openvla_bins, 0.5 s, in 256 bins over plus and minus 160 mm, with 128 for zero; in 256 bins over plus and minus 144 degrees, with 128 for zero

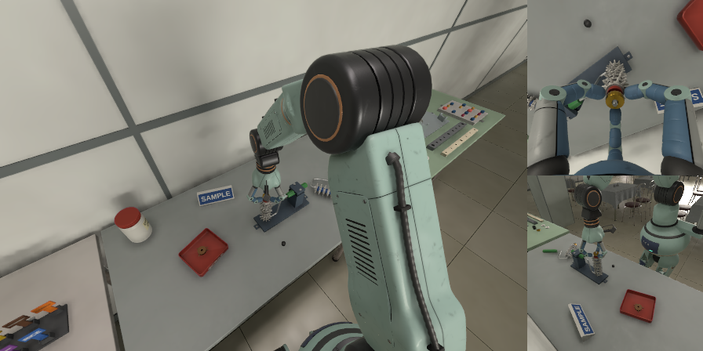R 8 79 753, 1 69 72, -87 -35 34, 31, tips 0 -24 132, 20 11 132, -20 12 133. Base. Camera 755, 0 -69 -73

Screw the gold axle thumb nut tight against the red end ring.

128 128 128 128 90 88 56 128 128 128 128 128 128 128 128 128 128 128 128
